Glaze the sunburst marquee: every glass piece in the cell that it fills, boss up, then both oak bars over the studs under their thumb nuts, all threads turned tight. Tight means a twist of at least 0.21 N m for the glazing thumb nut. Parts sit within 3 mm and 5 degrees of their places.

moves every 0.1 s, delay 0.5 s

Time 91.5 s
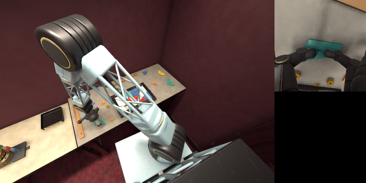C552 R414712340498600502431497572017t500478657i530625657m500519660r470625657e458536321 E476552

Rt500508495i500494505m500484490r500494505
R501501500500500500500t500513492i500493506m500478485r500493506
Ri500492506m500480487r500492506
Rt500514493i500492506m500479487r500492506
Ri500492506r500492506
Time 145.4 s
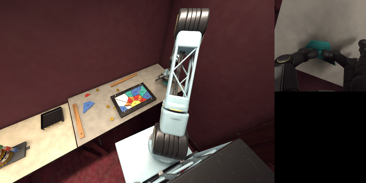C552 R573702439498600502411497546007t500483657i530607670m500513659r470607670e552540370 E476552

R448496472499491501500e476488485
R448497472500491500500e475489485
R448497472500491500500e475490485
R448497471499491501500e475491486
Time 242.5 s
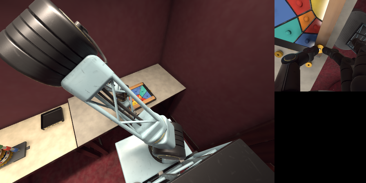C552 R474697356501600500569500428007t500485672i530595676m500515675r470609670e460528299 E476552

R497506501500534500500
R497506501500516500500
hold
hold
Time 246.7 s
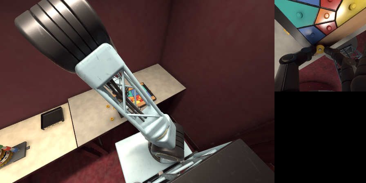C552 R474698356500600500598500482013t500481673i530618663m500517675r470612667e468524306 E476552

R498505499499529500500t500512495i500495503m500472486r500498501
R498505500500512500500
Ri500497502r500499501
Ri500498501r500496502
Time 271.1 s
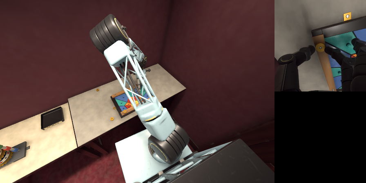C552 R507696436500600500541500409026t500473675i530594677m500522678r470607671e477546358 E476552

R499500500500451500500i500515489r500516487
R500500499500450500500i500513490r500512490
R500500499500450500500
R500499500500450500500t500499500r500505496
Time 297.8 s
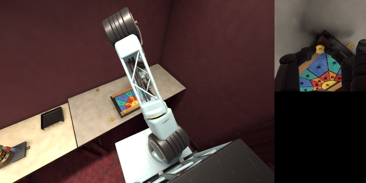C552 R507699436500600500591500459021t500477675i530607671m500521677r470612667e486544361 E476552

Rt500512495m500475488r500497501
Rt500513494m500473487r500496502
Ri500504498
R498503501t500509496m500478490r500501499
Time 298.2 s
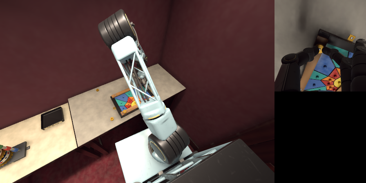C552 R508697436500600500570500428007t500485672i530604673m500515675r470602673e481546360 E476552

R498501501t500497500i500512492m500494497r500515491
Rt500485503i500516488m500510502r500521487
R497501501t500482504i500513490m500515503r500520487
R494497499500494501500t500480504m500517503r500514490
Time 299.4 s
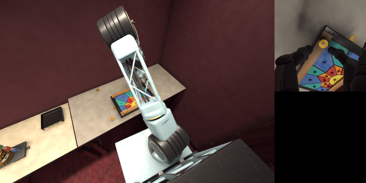C552 R502694435500600500593500464042t500467676i530621660m500532678r470624657e484540357 E476552

R471498493499445499500
R471499493500445499500
R470499493500445500500
R469499493499444500500
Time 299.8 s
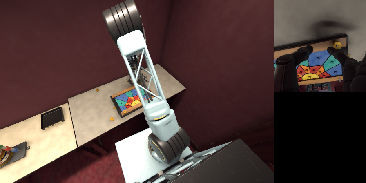C552 R490691431501600500588499547039t500467676i530624657m500530678r470624657e490535354 E476552

R468500493499444499500
R466500493500445499500
R465500494500445500500
R463501495500445500500
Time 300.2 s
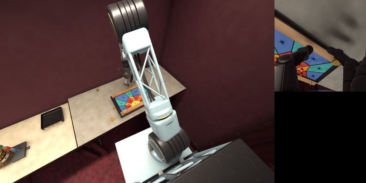C552 R477691428502600501523499597039t500467676i530624657m500530678r470625657e494534354 E476552

R462502495500445500500
R457502495501445500500
R454502496501445501500
R449504495500447500500
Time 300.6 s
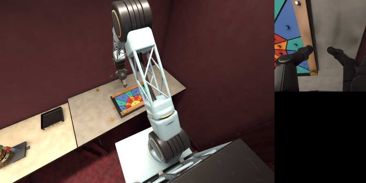C552 R462690425503600503441499581039t500467676i530624657m500530678r470625657e496534356 E476552

R444505497501450500500
R440507497501461501500
R439508498501475502500
R440511499501488501500
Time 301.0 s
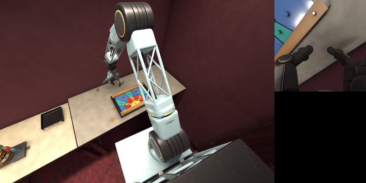C552 R443691423500600505400499509039t500467676i530624657m500530678r470625657e497538361 E476552

R442514500501496501500
R454517500
R470518500
R486512501
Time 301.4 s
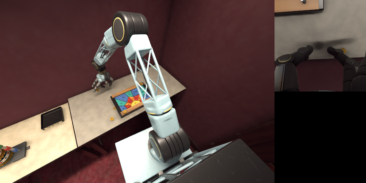C552 R418694422497600505412500452039t500467676i530624657m500530678r470625657e491548368 E476552

R495505500
hold
R501499500
hold
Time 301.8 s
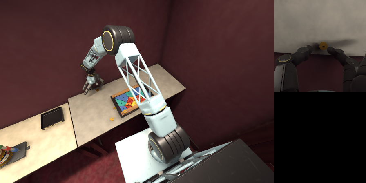C552 R398701422497600505414500449039t500467676i530624657m500530678r470625657e477560370 E476552

hold
R500507501
R499514503
R499516502
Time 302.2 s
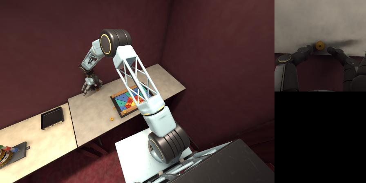C552 R396702422496600505414499449039t500467676i530624657m500530678r470625657e476561370 E476552

R500512501
R501508500
R500505500
hold
R500502500
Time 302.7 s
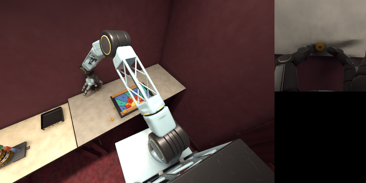C552 R396706423496600505414499449039t500467676i530624657m500530678r470625657e475564371 E476552

hold
hold
Rt500503500m500496500
Rt500505500m500495500
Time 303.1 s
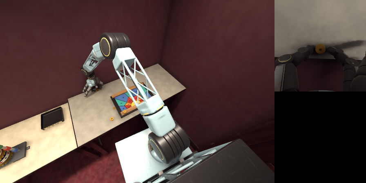C552 R396709423496600506414499449039t500468676i530624657m500530678r470625657e474565372 E476552

hold
Rm500495500
R499502499500500501500t500505500m500495500
Rt500505500m500495500
Rt500505500m500495500
R500501499500499501500t500506500m500495500
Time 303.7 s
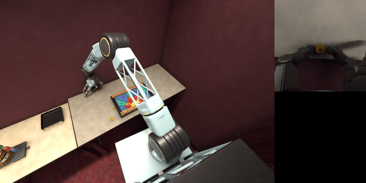C552 R396709423496600506414500449034t500469676i530624657m500526678r470625657e474565372 E476552

R503492497500496501500m500494500
R508481495500490500500t500504499m500495498
R520470491500476500500t500510496i500495504m500483493r500495504
R531467485499462500500t500516493i500493506m500473487r500493506
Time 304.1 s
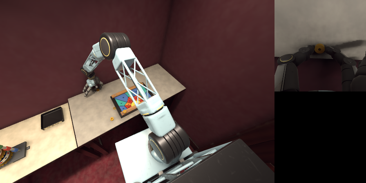C552 R396709423496600506414500449027t500471676i530624657m500522678r470625657e474565372 E476552

R537471483499456500500t500519492i500493506m500471486r500493506
R537479482499455500500t500519493i500492506m500470487r500492506
R536484482499455500500i500492506r500492506
R536487482499456499500i500492506r500492506
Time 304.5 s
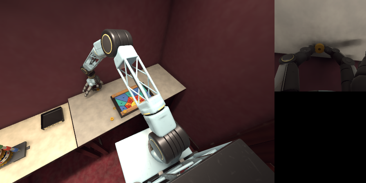C552 R400702420495600506425500434023t500473676i530624658m500520678r470624657e481558371 E476552

R536489482499456499500i500492505m500471486r500492505
R536492482499454499500i500492505r500492505
R537494482498453499500i500492505r500492505
R537498481498454500500i500492505r500492505
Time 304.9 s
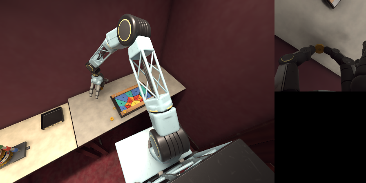C552 R416691413492600502483500401021t500474675i530614665m500519678r470615665e503548374 E476552

R537502481499454500500i500493504r500492504
R531507484499461500500
R521513489499473499500e521513511
R511513494499485499500r500496501e512513510
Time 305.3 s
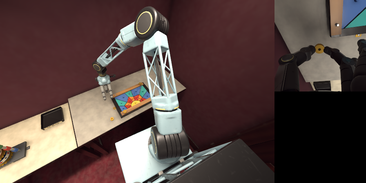C552 R431687405494600497550500413021t500474675i530605671m500519678r470605671e521546376 E476552

R504506498e506507505
R501500499
hold
hold
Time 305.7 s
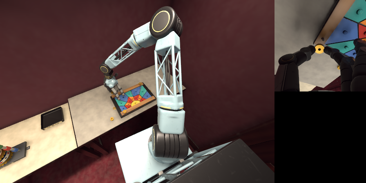C552 R444690398497600494589500455021t500474675i530599675m500519678r470597675e534549379 E476552

R502501502501500500500
R504503506502500501500
R504504506502500501500
R502505504501500501500
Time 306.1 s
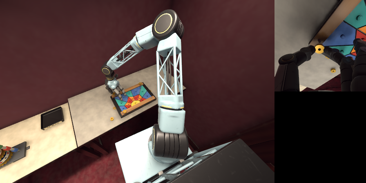C552 R446691398498600493591499459021t500474675i530598675m500519678r470594676e536550381 E476552

R501505502
R501505501
R500505500501500500500
R499504500
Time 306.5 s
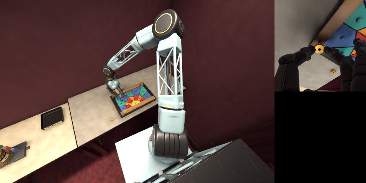C552 R447693399497600495591501459021t500474675i530598675m500519678r470594676e536550380 E476552

R500502500
hold
hold
hold
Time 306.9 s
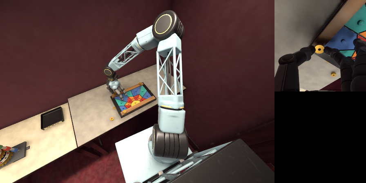C552 R447695400496600496591502459021t500474675i530598675m500519678r470594676e536551381 E476552

R500502500
R500503500
R500504500501500500500
R500503500502500499500
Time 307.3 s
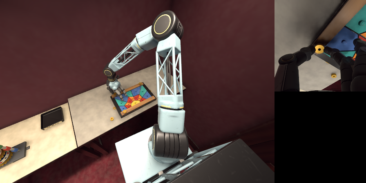C552 R447696400496600496591502459021t500474675i530598675m500519678r470594676e536551381 E476552

R500502499504500498500
R500502499505504498500
R499502499503519498500
R499501499501535499500
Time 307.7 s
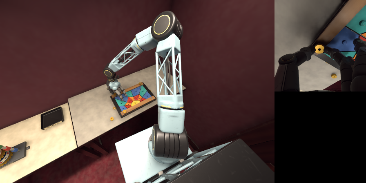C552 R447697400496600497591502459021t500474675i530598675m500519678r470594676e535552382 E476552

R499501499501544500500
R499501500501546500500
R499502500500547500500
R499501500500547500500
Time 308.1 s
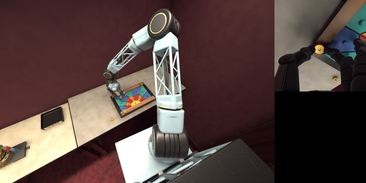C552 R447697400499600502586502448021t500474676i530598675m500519678r470594676e529548379 E476552

R499501500500548500500
R499501501500549500500
R499501501500549500500
R499501501500550500500
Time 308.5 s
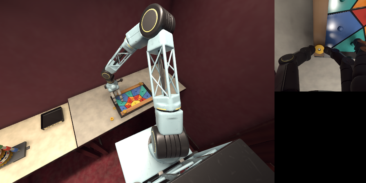C552 R446698400501600502534502406021t500474676i530598675m500519677r470594676e520542373 E476552

R500501501500552500500
R500501501500553500500
R500501501500553500500
R500501501500554500500
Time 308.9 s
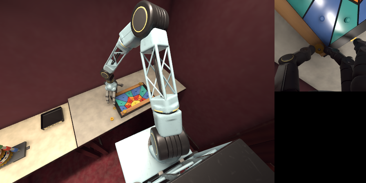C552 R446698400502600501462501408021t500474676i530598675m500519677r470594676e511538367 E476552

R501501501500555500500
R501501501500555500500
R501501501500555500500
R501501501500555500500
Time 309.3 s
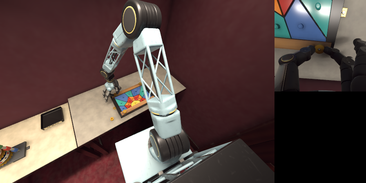C552 R446698401501600499407501463021t500474676i530598675m500519677r470594676e502536361 E476552

R501501500500554500500
R501501500500554500500
R502501500500555500500
R501501499500555500500
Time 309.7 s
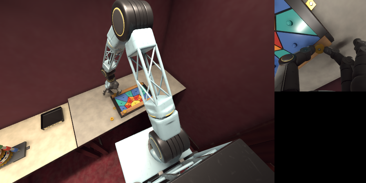C552 R446698401500600498410501544021t500474676i530598675m500519677r470594676e494534355 E476552

R501501499500555500500
R501501499500555500500
R501501498500554500500
R500501498500553500500
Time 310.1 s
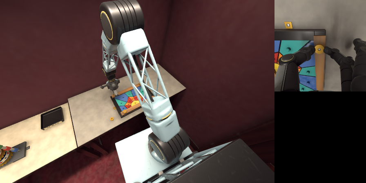C552 R447698401498600499473501596021t500474676i530598675m500519677r470594676e486533349 E476552

R500501498500552500500
R499500498500551500500
R499500498500550500500
R499501498500549500500
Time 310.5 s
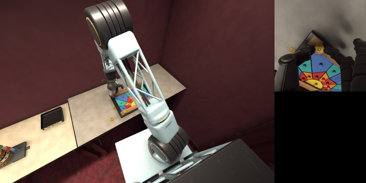C552 R448698401498600500553501585021t500474676i530598675m500519677r470594676e477533341 E476552

R498501499500549500500
R498500499500549500500
R498500499500548500500
R497501499500548500500
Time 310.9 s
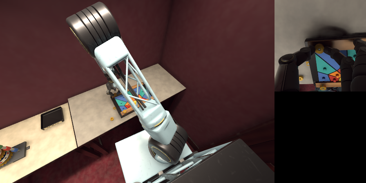C552 R448698400498600502598502522021t500474676i530598675m500519677r470594676e468535333 E476552

R497500500500547500500
R497500500500545500500
R497500500500532500500
R498500500500513500500
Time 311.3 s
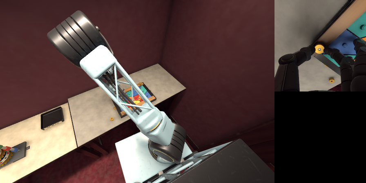C552 R447698400499600502586502450021t500474676i530598675m500519677r470594676e457539326 E476552

hold
hold
Rt500512496i500499500m500481493
Rt500503499i500499500m500495499
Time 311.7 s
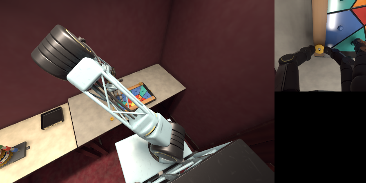C552 R447698400501600502540502408021t500474676i530598675m500519678r470594676e448545319 E476552

Rt500499500i500501500m500501500
R499498500500496500500i500501500
R500496501499480500500t500499500m500500499
R502494502498462500500t500498500
R504495504498453500500t500496500i500503498m500503499r500504498
R503498502499451500500t500496500i500512492m500507500r500513493
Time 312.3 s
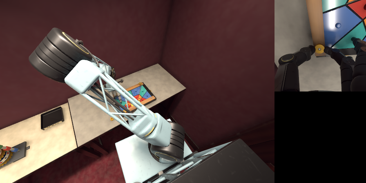C552 R447698400501600503538502407024t500474676i530598675m500521678r470594676e448545318 E476552

R500499500499451500500i500519488m500508500r500517491
R500499500500450500500t500499500i500519487m500504500r500521488
R500499500500450500500i500514489m500501500r500514491
R500500500500449500500i500507494r500511492
